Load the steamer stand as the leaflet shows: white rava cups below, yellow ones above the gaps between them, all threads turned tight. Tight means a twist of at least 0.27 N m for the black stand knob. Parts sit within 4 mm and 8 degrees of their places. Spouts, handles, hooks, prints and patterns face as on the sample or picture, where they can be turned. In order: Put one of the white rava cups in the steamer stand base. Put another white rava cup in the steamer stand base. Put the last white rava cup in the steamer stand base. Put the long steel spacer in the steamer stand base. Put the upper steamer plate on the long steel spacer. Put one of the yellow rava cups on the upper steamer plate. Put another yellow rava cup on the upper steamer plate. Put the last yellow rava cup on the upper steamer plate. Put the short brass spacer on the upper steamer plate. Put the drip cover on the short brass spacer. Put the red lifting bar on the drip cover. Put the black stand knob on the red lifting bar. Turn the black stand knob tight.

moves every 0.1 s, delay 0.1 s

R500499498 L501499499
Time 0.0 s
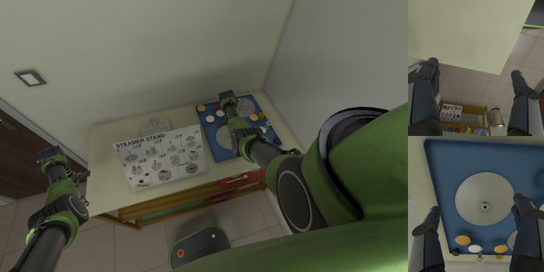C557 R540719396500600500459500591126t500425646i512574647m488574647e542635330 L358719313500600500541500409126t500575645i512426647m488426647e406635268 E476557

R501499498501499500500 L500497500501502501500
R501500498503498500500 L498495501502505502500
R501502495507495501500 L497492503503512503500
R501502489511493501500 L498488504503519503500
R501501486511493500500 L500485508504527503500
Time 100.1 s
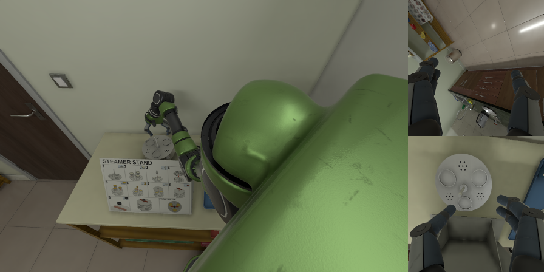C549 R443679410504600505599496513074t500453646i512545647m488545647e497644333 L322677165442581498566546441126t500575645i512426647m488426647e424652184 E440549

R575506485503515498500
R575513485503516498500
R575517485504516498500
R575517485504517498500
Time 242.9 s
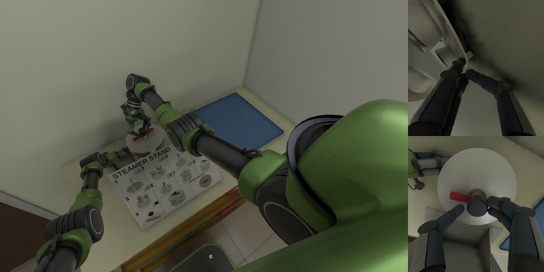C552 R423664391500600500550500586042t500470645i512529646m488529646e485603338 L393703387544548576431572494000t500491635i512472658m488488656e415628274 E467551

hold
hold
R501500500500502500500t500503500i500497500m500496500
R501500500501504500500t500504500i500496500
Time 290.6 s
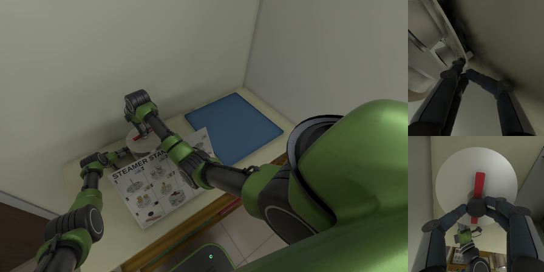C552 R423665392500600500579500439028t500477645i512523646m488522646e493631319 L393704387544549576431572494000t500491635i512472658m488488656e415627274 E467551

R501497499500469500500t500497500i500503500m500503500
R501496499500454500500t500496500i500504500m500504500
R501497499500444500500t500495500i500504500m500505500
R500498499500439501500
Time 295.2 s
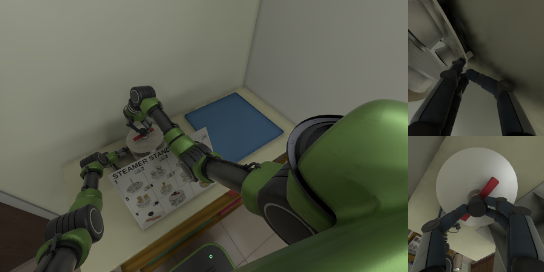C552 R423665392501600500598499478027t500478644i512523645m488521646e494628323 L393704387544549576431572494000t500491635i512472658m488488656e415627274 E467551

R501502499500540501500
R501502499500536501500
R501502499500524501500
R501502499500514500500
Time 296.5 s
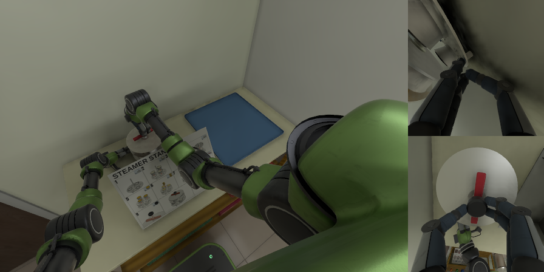C552 R423665392500600500580500440027t500478644i512523645m488521646e493631319 L393704387544549576431572494000t500491635i512472658m488488656e415627274 E467551

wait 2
R501501499500501500500t500524490i500480493m500480493
Rt500508497i500493498m500493498
R501500499500494500500t500499500i500501500m500501500
R500499499500482500500t500498500i500502500m500502500
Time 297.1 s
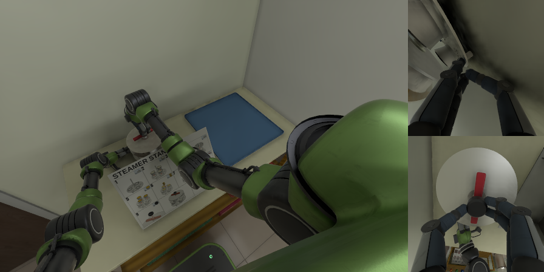C552 R423665392500600500580500440029t500477644i512523645m488522646e493631319 L393704387544549576431572494000t500491635i512472658m488488656e415627274 E467551

R500498499500462500500t500498500i500503500m500503500
R500497499500443500500t500498500i500503500m500503500
R501497499500429500500i500503500m500503500
R500498499499423501500i500501500
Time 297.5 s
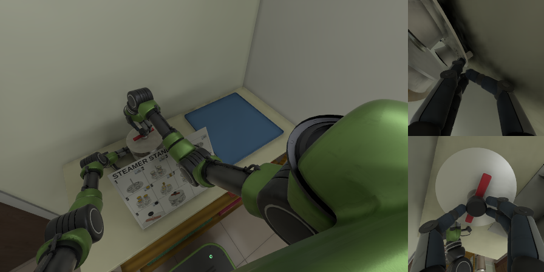C552 R423665391502600500597498476035t500473644i512526646m488525646e494628324 L393704387544549576431572494000t500491635i512472658m488488656e415628274 E467551

R500498499499420502500
R500498499499421502500
R500497499499429502500
R500497498499441502500
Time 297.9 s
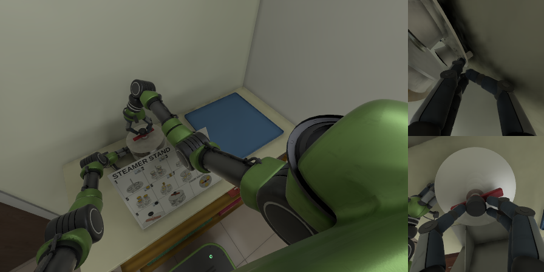C552 R423665391502600501582498557037t500473644i512527646m488526646e489614334 L393704387544549576431572494000t500491635i512472658m488488656e415628274 E467551

R500498497499461501500
R500498497499478501500
R501499498t500499500i500501500m500502500
Rt500498501i500502501
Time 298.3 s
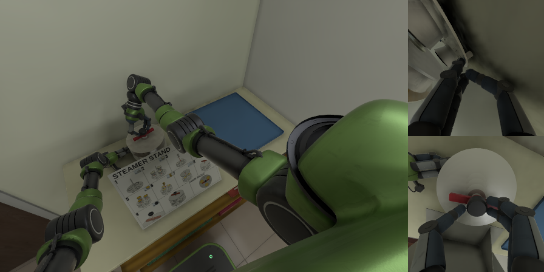C552 R423664391500600500551500586037t500473644i512527646m488526646e485604338 L393704387544549576431572494000t500491635i512472658m488488656e415628274 E467551

Rm500502501
Rt500498501
Rt500503500i500496500m500497500
R501499499500501500500t500504500m500495500
R501499499500502500500t500504500i500495500m500495500
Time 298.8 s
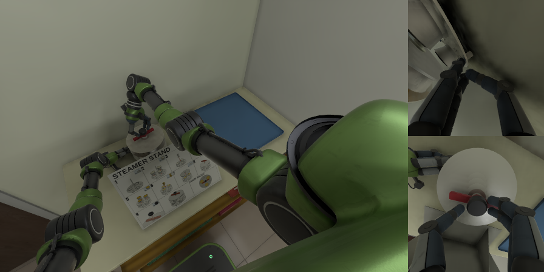C552 R423664391500600500550500587038t500472645i512527646m488527647e485603338 L393704387544549576431572494000t500491635i512472658m488488656e415628274 E467551

Rt500504500i500495500m500495500
R501500499500502500500t500504500i500495500m500495500
R501500499500502500500t500500501i500499500m500499500
R501500499500503500500t500513496i500490497m500490497
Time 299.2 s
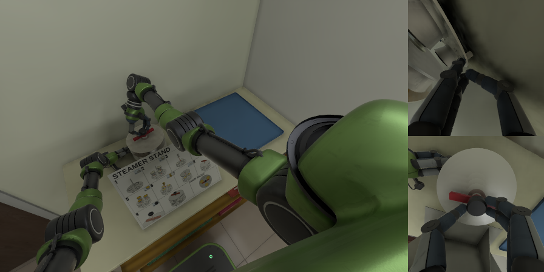C552 R423664391500600500552500586031t500475645i512524647m488523647e486604338 L393704387544549576431572494000t500491635i512472658m488488656e415628274 E467551

Rt500526489i500480493m500480493
R501502499500503500500t500533482i500473489m500473488
R501502499500503500500t500532483
R501502499500504500500t500532483i500472488m500472488
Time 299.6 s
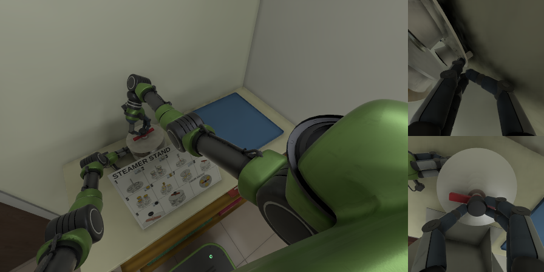C552 R423665391500600500554500584027t500478644i512523646m488522646e486605337 L393704387544548576431572494000t500491635i512472658m488488656e415628274 E467551

R501502499500510500500t500531484i500472489
R501502499500517500500
R501502499500529500500
R501502500500538500500
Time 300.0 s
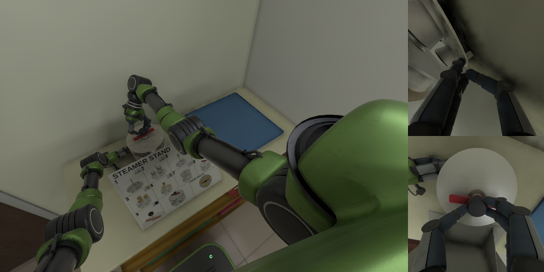C552 R423665391500600500561500579027t500478644i512523646m488522646e487608336 L393704387544549576431572494000t500491635i512472658m488488656e415628274 E467551

R501502500500545500500
R501502500499548500500
R501502500499550500500
R501502500499550500500
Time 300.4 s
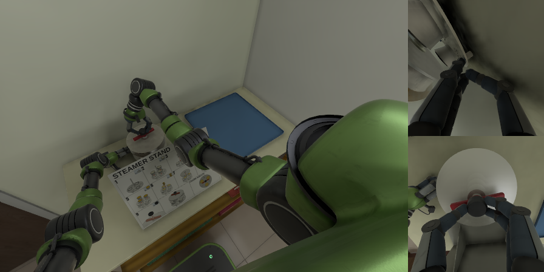C552 R423665391500600501591499541027t500478644i512522646m488522646e492621330 L393704387544548576431572494000t500491635i512472658m488488656e415627275 E467551

R501502500500550500500
R501503500500550501500
R501503500500551501500
R501503500500550501500
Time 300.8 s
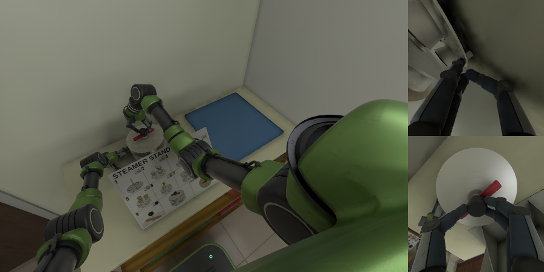C552 R423665392501600500599499489027t500478644i512522646m488521646e494628323 L393704387544549576431572494000t500491635i512472658m488488656e415627275 E467551

R501503500500545500500
R501502500500537500500
R501502499501525500500
hold
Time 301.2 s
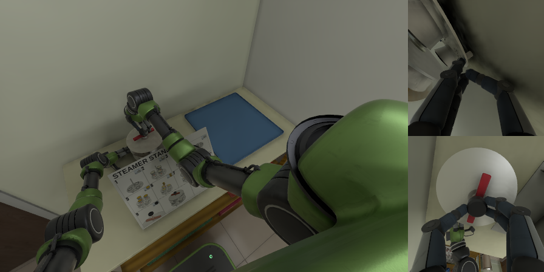C552 R423665392500600500584500446027t500478644i512522646m488521646e493631320 L393704387544549576431572494000t500491635i512472658m488488656e415627275 E467551

hold
hold
hold
hold
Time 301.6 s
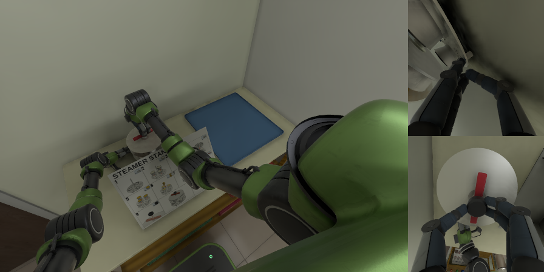C552 R423665392500600501580500439027t500478644i512522646m488521646e493631319 L393704387544549576431572494000t500491635i512472658m488488656e415627275 E467551

R501502499499498500500
R501501499499496500500
R501500499499496500500
hold
hold
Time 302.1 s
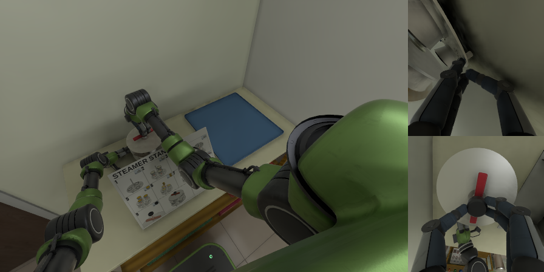C552 R423665392500600500581500442027t500478644i512522646m488521646e493631319 L393704387544549576431572494000t500491635i512472658m488488656e415628274 E467551

R501501499500499500500
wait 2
R501501499500501500500t500524490i500479493m500479492
Rt500509497i500492498m500493498
R501500499500494500500t500499500i500501500m500501500
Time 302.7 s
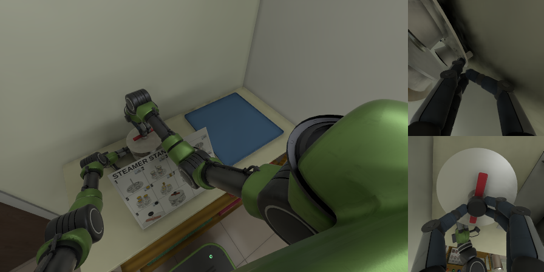C552 R423665392500600500582500442027t500478644i512522646m488522646e493631319 L393704387544549576431572494000t500491635i512472658m488488656e415627274 E467551

R500499499500483500500t500498500i500502500m500502500
R501499499499463500500t500498500i500503500m500503500
R501498499499444500500t500497500i500504500m500504500
R501498499499431500500
